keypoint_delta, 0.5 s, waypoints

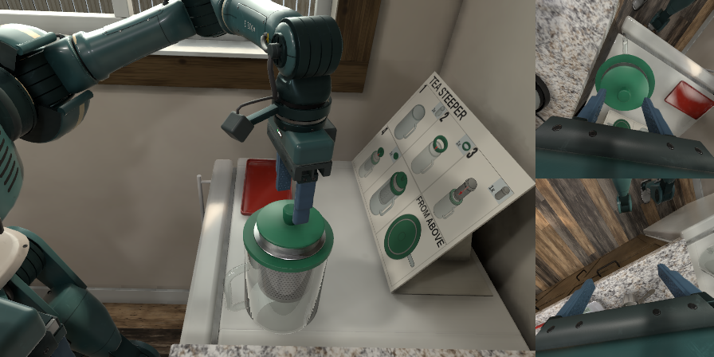R -179 342 101, 0 100 0, 29 0 96, 110. L 46 345 409, 0 100 -1, -28 1 96, 63. Base. Camera 592, 2 61 80, 100 -4 0

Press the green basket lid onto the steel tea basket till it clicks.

R500500500 L421446506495500516505499484 B500500500
